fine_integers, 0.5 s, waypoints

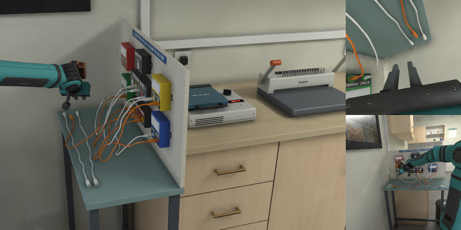R 646 122 124, 60 48 -64, -63 77 0, 21. Base. Camera -421 -1255 797, 71 58 -40, 65 -76 3
64552,12226,12421,-7720,21588,3550,2134,0,0,0

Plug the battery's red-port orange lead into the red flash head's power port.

62933,15423,6534,-12252,19870,5727,2134,6,-1,1
